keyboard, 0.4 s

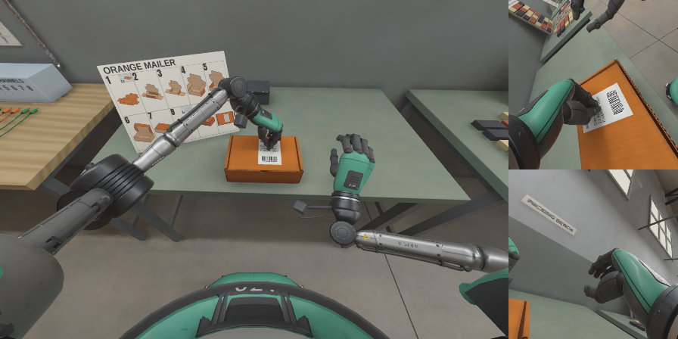R 226 325 328, 14 24 96, 20 -96 21, 24, tips 15 27 124, 21 66 125, 4 66 125, -13 67 122, -28 68 109. L 48 409 414, -1 100 0, -100 -1 -7, 0, tips 14 -51 121, 22 -48 124, 5 -50 124, -13 -51 122, -27 -53 109. Base. Head 0 48. Camera 1337, 0 79 61, 100 0 0

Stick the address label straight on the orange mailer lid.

L> d1 s35
